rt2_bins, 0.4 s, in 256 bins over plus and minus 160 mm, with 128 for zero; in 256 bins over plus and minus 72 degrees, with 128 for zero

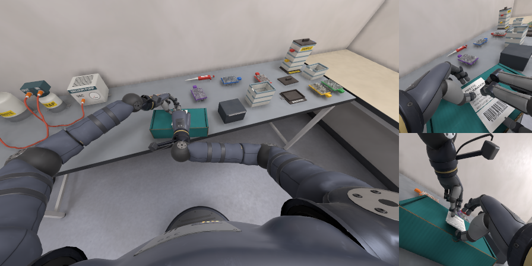R 560 8 115, 71 -6 -70, 70 -5 71, 50, tips 17 10 124, 24 75 125, 6 75 125, -10 40 63, -21 39 56. L 642 21 98, -2 -51 -86, -90 38 -20, 32, tips 21 -20 125, 24 -67 125, 6 -67 125, -10 -40 66, -21 -39 59. Base. Camera 122 -13 585, 58 -10 -81, -18 -98 0

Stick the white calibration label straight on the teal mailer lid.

0 110 129 131 128 128 128 125 128 136 129 128 128 128 128 128 128 128 128 129 128 128 130 128 128 128 128 128 128 189 125 124 127 128 128 128 128 128 128 128 128 128 128 128 128 128 128 128
